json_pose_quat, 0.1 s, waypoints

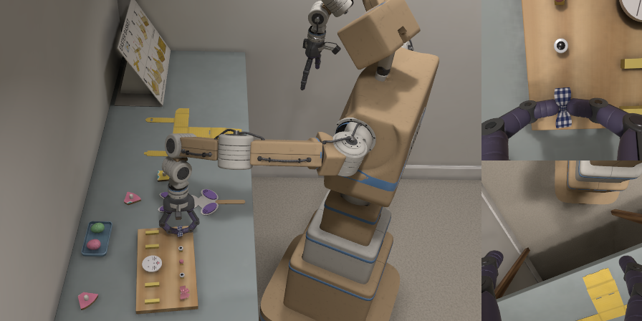R 288 -193 266, 0 0 -100, 0 100 0, 126, tips 0 -74 146, 0 74 147. L 436 469 28, -11 17 -98, 84 54 0, 7, tips 0 14 130, 0 -10 131. Base. Camera -147 1374 1327, 29 -67 -68, -90 -43 4
{"right": {"position": [0.288, -0.193, 0.266], "rotation": [0.001, 0.000, -1.000, 0.000], "gripper": 0.126, "thumb": [0.000, -0.074, 0.146], "index": [0.000, 0.074, 0.147]}, "left": {"position": [0.436, 0.469, 0.028], "rotation": [0.091, -0.477, -0.873, -0.049], "gripper": 0.007, "thumb": [0.000, 0.014, 0.130], "index": [0.000, -0.010, 0.131]}, "base": [0.000, 0.000, 0.000]}

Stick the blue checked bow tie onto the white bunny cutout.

{"right": {"position": [0.288, -0.192, 0.266], "rotation": [0.001, 0.000, -1.000, -0.001]}, "left": {"position": [0.437, 0.469, 0.028], "rotation": [0.089, -0.481, -0.871, -0.049], "gripper": 0.000, "thumb": [0.000, 0.012, 0.129], "index": [0.000, -0.007, 0.129]}}
